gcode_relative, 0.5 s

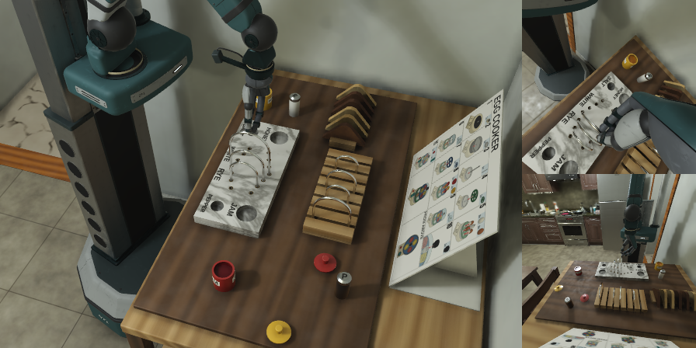R 449 31 181, 20 -57 -80, -26 75 -60, 2, tips 15 38 125, 21 55 127, 4 55 126. Base. Camera 1046 -739 1066, -40 55 -73, 81 59 0

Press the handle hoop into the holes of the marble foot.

G91 G1 X1.8 Y-3.7 Z3.1 A0.0 B0.0 C-0.6 S0.0
M100 (thumb) -0.2 5.1 -1.7
M100 (index) 0.1 -3.3 -1.3
M100 (middle) 0.0 -4.5 -1.8
